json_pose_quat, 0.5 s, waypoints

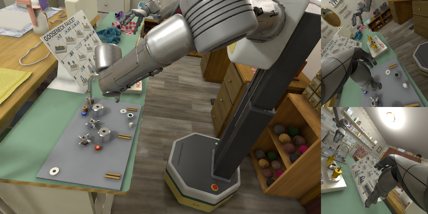R 698 -208 1032, 27 55 -79, 35 71 62, 104, tips 9 -10 133, 25 112 135, 6 113 135, -11 113 131. L 522 365 995, 0 -1 -100, -32 95 -1, 58, tips 12 -14 134, 26 -88 135, 7 -88 135, -11 -43 71. Base. Camera 265 935 1479, 11 -75 -66, -96 -25 12
{"right": {"position": [0.698, -0.208, 1.032], "rotation": [0.074, 0.216, 0.920, 0.317], "gripper": 0.104, "thumb": [0.009, -0.010, 0.133], "index": [0.025, 0.112, 0.135], "middle": [0.006, 0.113, 0.135], "ring": [-0.011, 0.113, 0.131]}, "left": {"position": [0.522, 0.365, 0.995], "rotation": [0.001, -0.164, 0.986, -0.003], "gripper": 0.058, "thumb": [0.012, -0.014, 0.134], "index": [0.026, -0.088, 0.135], "middle": [0.007, -0.088, 0.135], "ring": [-0.011, -0.043, 0.071]}, "base": [0.000, 0.000, 0.000]}

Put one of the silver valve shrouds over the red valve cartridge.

{"right": {"position": [0.698, -0.208, 1.031], "middle": [0.007, 0.113, 0.135]}, "left": {"position": [0.531, 0.481, 0.964], "rotation": [0.001, -0.192, 0.981, -0.001], "thumb": [0.013, -0.014, 0.134]}}
